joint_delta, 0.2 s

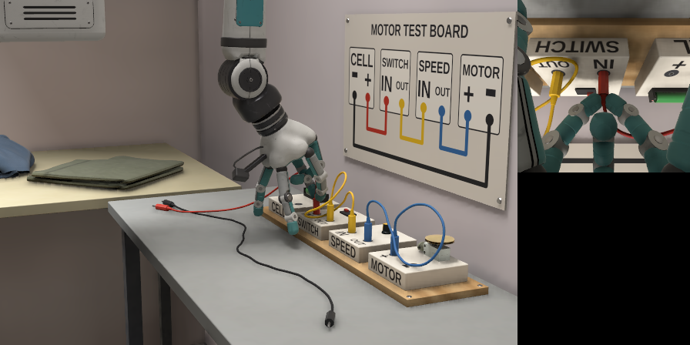R joints 7 58 124 -6 -36 -37, 542 -38 77, 56 0 -83, 67 59 45, 75, tips 0 -107 138, 111 -36 129, 8 3 144, 12 -17 93, -6 -7 145. Torso joints 872. Base. Camera -40 -1259 383, 35 92 -20, 93 -36 -1

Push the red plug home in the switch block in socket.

R500500502500503500499t500500500i500500500m486498496r500500499l507513495 B500500500
